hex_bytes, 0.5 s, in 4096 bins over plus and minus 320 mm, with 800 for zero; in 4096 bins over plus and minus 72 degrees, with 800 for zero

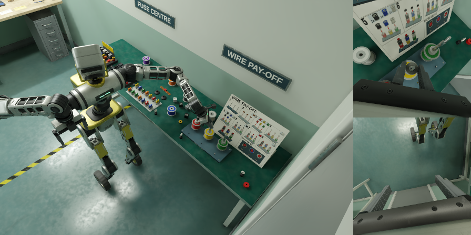R -430 879 617, 0 100 0, 71 0 70, 110. L 275 1156 918, 57 82 -5, -9 0 -100, 29. Base. Camera 1315, 3 77 64, 100 -4 0

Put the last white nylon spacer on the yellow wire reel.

80080080080080080000074D7FF9068008008009EB800800800
